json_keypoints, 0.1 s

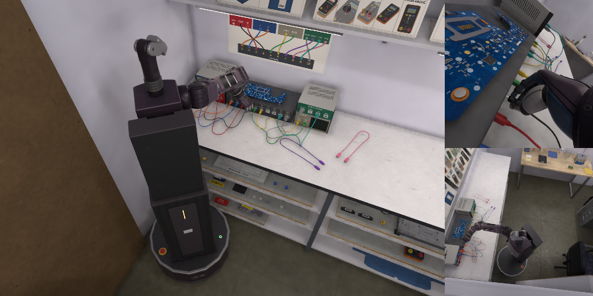R 410 -503 850, 13 -6 -99, -67 -74 -4, 6, tips 13 29 105, 21 48 106, 3 49 105, -11 42 102, -23 43 92. Base. Camera -931 -40 2125, 64 -14 -76, -25 -97 -3
{"arm": {"points": [395.0, -495.7, 968.7, 419.2, -493.4, 850.5, 401.4, -513.0, 849.4], "thumb": [12.9, 29.1, 104.9], "index": [20.8, 47.6, 105.8], "middle": [2.9, 48.9, 104.9], "ring": [-11.0, 42.4, 102.4], "little": [-22.9, 43.1, 91.6]}, "base": [0.0, 0.0, 0.000]}

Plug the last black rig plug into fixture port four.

{"arm": {"points": [397.8, -498.3, 968.9, 420.0, -498.6, 850.5, 406.6, -513.4, 849.7], "thumb": [15.5, 56.7, 92.1], "index": [16.8, 32.0, 98.9], "middle": [3.4, 42.1, 101.8], "ring": [-10.3, 39.0, 100.8], "little": [-22.9, 43.8, 91.7]}}
